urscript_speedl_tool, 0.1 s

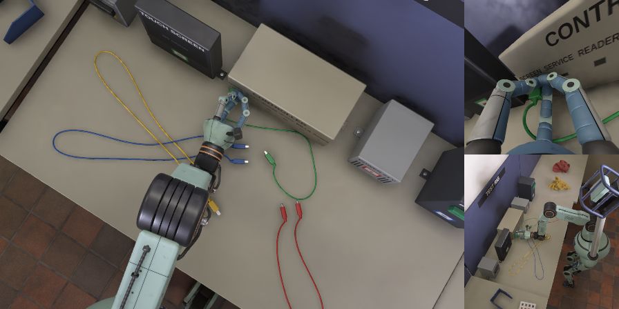R 18 1130 282, 39 10 92, 41 87 -27, 2, tips 0 -7 142, 8 -3 142, 8 7 140. Base. Camera 1184, 0 99 11, 100 0 0

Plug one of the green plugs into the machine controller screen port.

speedl(in_tool([0.003, 0.001, -0.010, 0.00, 0.00, 0.00]), a=5)
rq_move(189)
set_thumb([0.000, -0.070, 0.080])
set_index([0.070, 0.040, 0.130])
set_middle([-0.068, 0.041, 0.119])
set_base([0.000, 0.000, 0.00])
